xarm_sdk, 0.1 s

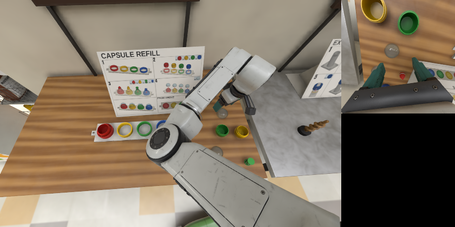R 751 -136 91, 13 3 -99, -20 98 0, 74. Base. Head -15 62. Camera 504 178 608, 45 -12 -88, -26 -97 0
arm.set_servo_cartesian([751.5, -135.6, 91.4, -180.0, 7.7, -168.4])
arm.set_gripper_position(669)
base.move(0.0, 0.0, 0.0)
head.move(-15.0, 61.9)

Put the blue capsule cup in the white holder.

arm.set_servo_cartesian([782.8, -173.2, 91.0, -179.9, 8.8, -164.9])
head.move(-15.0, 61.8)
